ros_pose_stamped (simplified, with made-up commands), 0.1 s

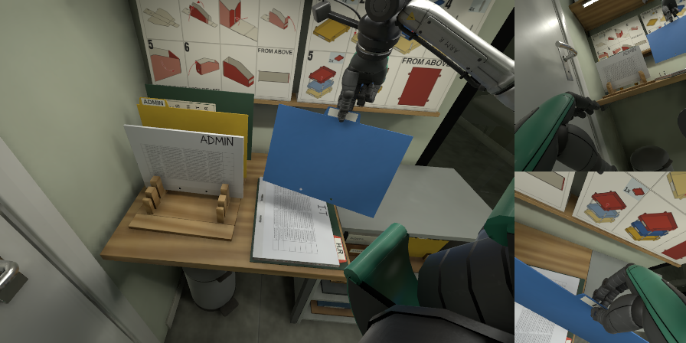R 355 -502 1129, -12 24 -96, 46 -84 -27, 0, tips 15 41 124, 24 52 125, 5 52 124, -10 43 56, -22 41 51. L 218 199 780, 44 -68 -59, -62 25 -75, 96, tips 15 12 123, 21 -106 124, 4 -106 125, -13 -107 122, -28 -104 102. Base. Head -38 36. Camera 104 -54 1353, 59 -49 -64, -61 -79 5
right_pose: {position: {x: 0.3547, y: -0.5018, z: 1.1290}, orientation: {x: -0.960, y: -0.246, z: 0.027, w: 0.134}}
right_gripper: {position: 0.0000}
right_thumb: {thumb_x: 0.0147, thumb_y: 0.0407, thumb_z: 0.1239}
right_index: {index_x: 0.0235, index_y: 0.0519, index_z: 0.1247}
right_middle: {middle_x: 0.0052, middle_y: 0.0522, middle_z: 0.1244}
right_ring: {ring_x: -0.0099, ring_y: 0.0430, ring_z: 0.0562}
right_little: {little_x: -0.0217, little_y: 0.0414, little_z: 0.0511}
left_pose: {position: {x: 0.2180, y: 0.1992, z: 0.7799}, orientation: {x: -0.414, y: 0.790, z: -0.451, w: 0.042}}
left_gripper: {position: 0.0960}
left_thumb: {thumb_x: 0.0150, thumb_y: 0.0120, thumb_z: 0.1231}
left_index: {index_x: 0.0211, index_y: -0.1057, index_z: 0.1242}
left_middle: {middle_x: 0.0040, middle_y: -0.1062, middle_z: 0.1253}
left_ring: {ring_x: -0.0125, ring_y: -0.1069, ring_z: 0.1215}
left_little: {little_x: -0.0281, little_y: -0.1044, little_z: 0.1022}
base: {forward: 0.0000, left: 0.0000, turn_left: 0.000}
head: {pan: -0.660, tilt: 0.636}

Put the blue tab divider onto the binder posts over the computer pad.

right_pose: {position: {x: 0.3464, y: -0.5038, z: 1.1184}, orientation: {x: -0.963, y: -0.184, z: 0.033, w: 0.196}}
right_thumb: {thumb_x: 0.0160, thumb_y: 0.0609, thumb_z: 0.1155}
right_index: {index_x: 0.0212, index_y: 0.0426, index_z: 0.1207}
right_middle: {middle_x: 0.0054, middle_y: 0.0442, middle_z: 0.1198}
right_ring: {ring_x: -0.0100, ring_y: 0.0432, ring_z: 0.0561}
right_little: {little_x: -0.0210, little_y: 0.0405, little_z: 0.0518}
left_pose: {position: {x: 0.2180, y: 0.1994, z: 0.7798}, orientation: {x: -0.414, y: 0.790, z: -0.451, w: 0.042}}
base: {forward: 0.0000, left: -0.0001, turn_left: 0.000}
head: {pan: -0.659, tilt: 0.636}
